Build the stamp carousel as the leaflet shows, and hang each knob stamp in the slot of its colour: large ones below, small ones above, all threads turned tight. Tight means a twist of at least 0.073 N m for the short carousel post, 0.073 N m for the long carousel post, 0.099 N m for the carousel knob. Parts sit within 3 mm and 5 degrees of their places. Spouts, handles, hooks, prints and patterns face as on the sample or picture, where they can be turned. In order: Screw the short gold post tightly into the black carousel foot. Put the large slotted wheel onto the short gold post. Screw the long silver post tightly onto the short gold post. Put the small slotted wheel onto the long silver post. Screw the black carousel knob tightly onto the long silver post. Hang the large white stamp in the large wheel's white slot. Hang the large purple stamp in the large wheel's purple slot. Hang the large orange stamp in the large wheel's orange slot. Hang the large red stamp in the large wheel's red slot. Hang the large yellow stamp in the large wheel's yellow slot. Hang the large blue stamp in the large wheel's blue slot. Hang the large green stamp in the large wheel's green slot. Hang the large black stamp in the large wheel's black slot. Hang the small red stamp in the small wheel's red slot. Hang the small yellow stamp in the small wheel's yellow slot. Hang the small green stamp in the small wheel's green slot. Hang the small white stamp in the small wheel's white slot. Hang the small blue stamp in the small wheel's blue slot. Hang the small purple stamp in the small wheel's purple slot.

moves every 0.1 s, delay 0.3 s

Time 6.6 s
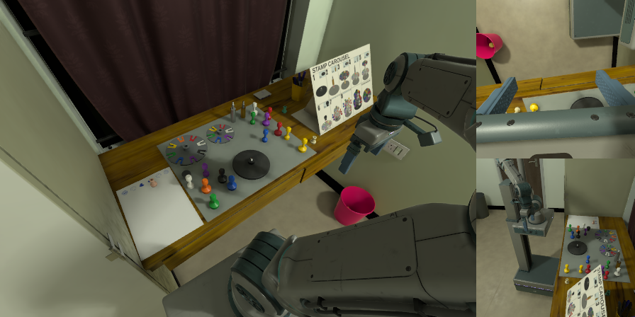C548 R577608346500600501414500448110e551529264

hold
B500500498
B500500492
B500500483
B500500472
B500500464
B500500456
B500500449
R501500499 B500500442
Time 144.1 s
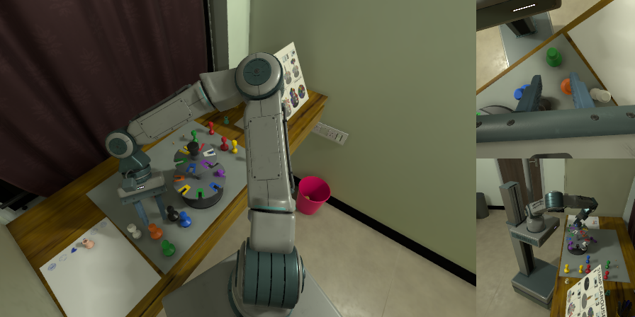C548 R438648323522586455410500456038e507566364

hold
hold
hold
R500507499
R499514499499500501500
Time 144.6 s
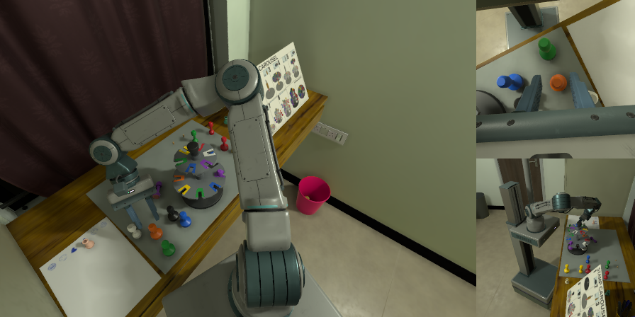C548 R435650323525587457413500450038e501567364

R499518499e497512507
R500518500e497512506
R500514500e497508504
R500510500e498505502
R500505500
hold
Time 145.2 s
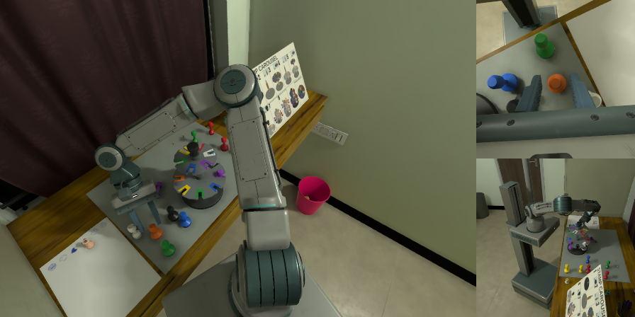C548 R435657323525586456413499450038e500572367

R500501500
R500500500500500500479
R500500500
hold
hold
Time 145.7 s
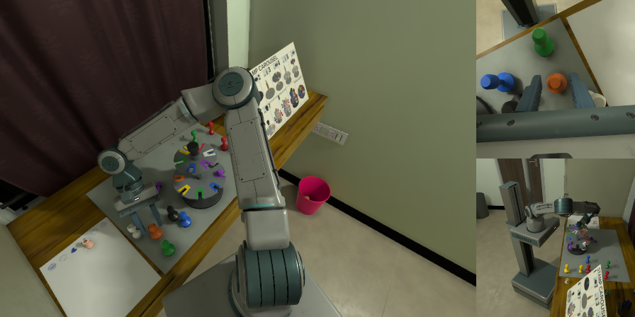C548 R435659323525587456413499450029e499573367

hold
R500500500500500500495
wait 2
R500491500500498500500
R501482502500495500500
R501476510501486500500e497494497
R500476522500476500500
R498479541500464500500
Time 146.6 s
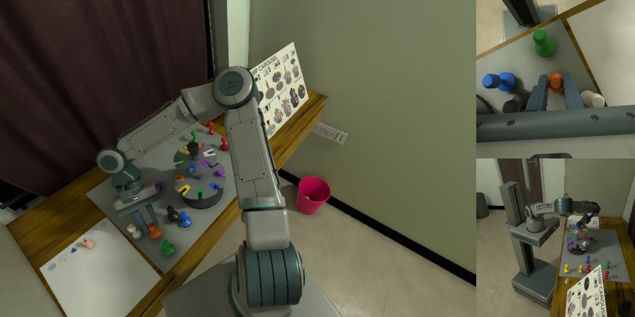C548 R435656323526587457415499447021e499571366

R498483557500456500500e482509500
R500486566501451500500e483501496
R503490566501452499500e486484487
R509494553501459499500e496479488
R514500537501469500500
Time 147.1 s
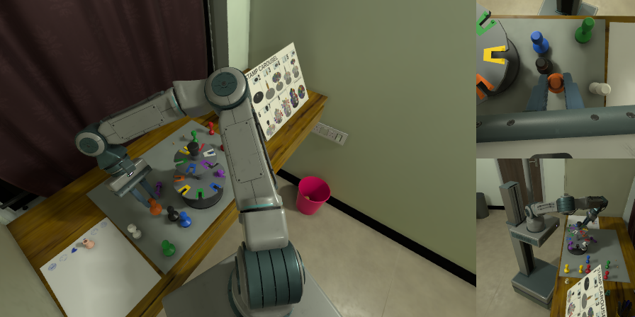C548 R435646345545587481463499407021e493572365

R518506522501480500500
R518507511500489500500
R512505503500495500500
R505502500500498500500
hold
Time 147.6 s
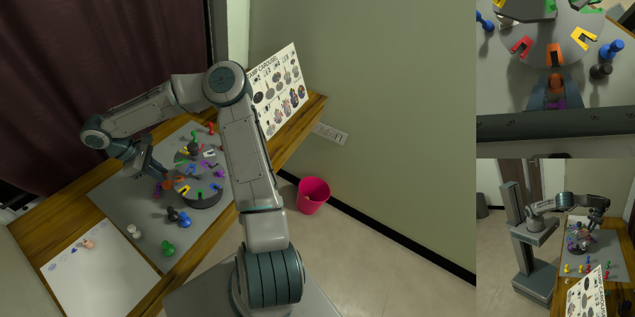C548 R441646362549587505511500401021e496567363

hold
hold
R503499499
R505498498
R511498499
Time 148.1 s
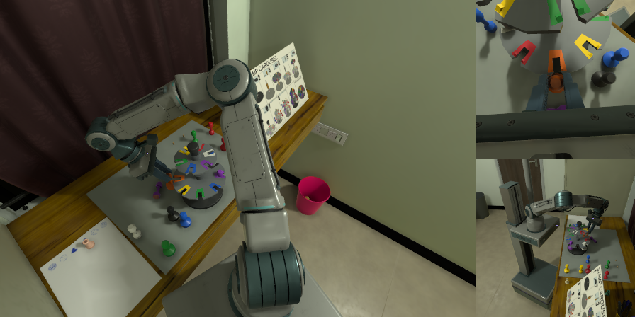C548 R443647362549587506513500401021e497567363

R516499501e514497500
R516500502e514499501
R512501502500502500500
R507501505500508499500
R503501509500515499500
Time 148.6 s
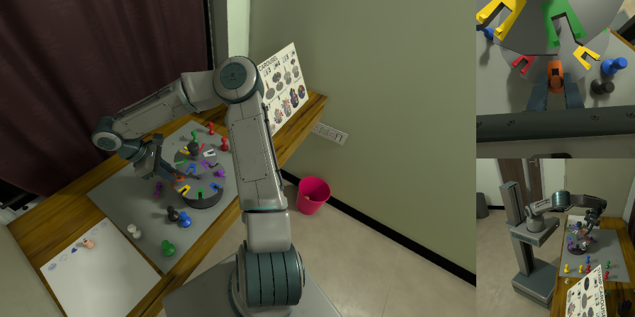C548 R448646362549587506513500401021e502565363

R501501513500523500500
R502501516500528500500e505508506
R504500518500531500500e509509506
R506500518500533500500e512507505
R508500517501534500500e515505504
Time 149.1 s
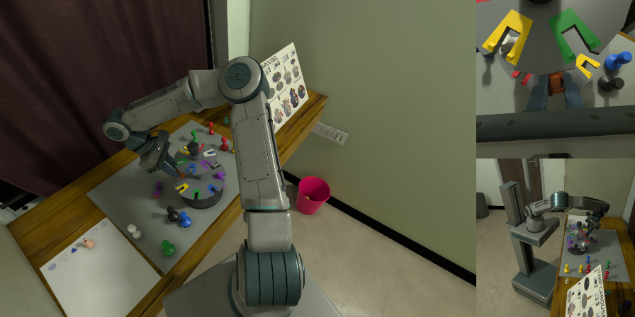C548 R450647367549587491482500402021e504566364

R510500516501534500500
R512500514500532500500
R512500512500530500500
R512501508500526500500e521500500
R510502505500521500500e519501500
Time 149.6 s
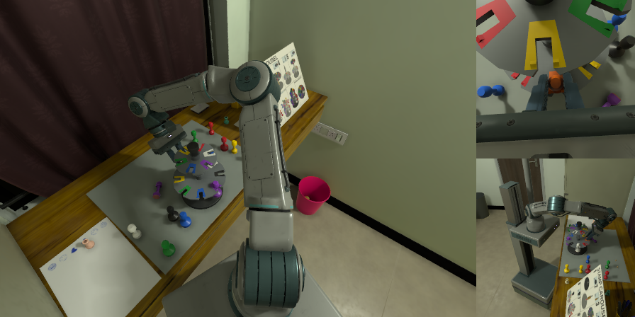C548 R455647377534587463427500432021e512569366

R506503502500512500500
R502503500500504500510
R500502499
hold
hold
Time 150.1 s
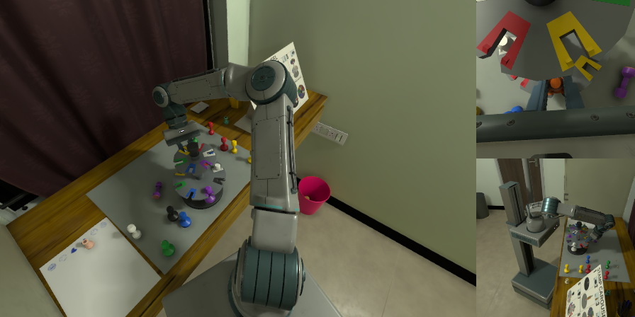C548 R459648379524587456412500452023e519569366

hold
hold
R497494506
R494488512500500500507
R494484519500499500500
R500485525500497500500
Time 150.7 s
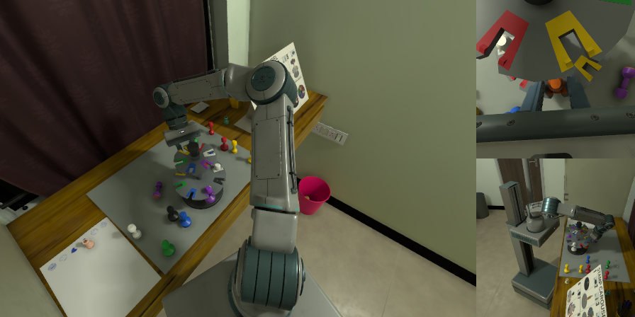C548 R459648379524587456412500452031e518569366

R514493534500495500500
R528502541500494500500e505514507
R539509546500493500500e510518509
R545513548500493500500e511520509
R546515548501493500500e507517508
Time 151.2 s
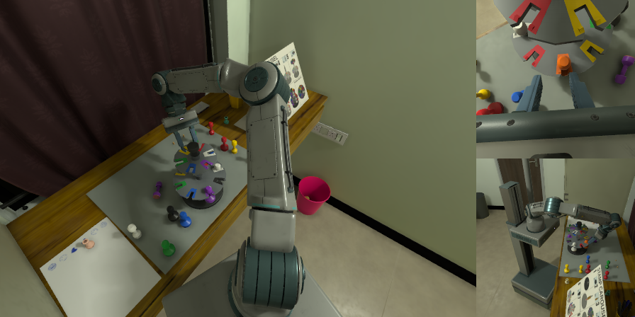C548 R461642392526587457415500448038e516572368

R542514544501493500500e500511505
R532510534500494499500
R520507522500496499500
R510504510
R504501503501499500500
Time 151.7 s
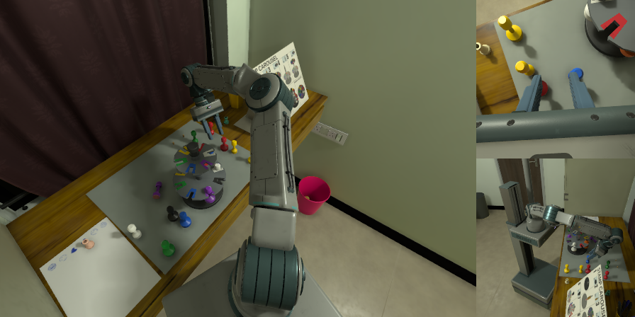C548 R482649415530587461421499438038e518580371

hold
hold
R498507500
R497514500
R497519499
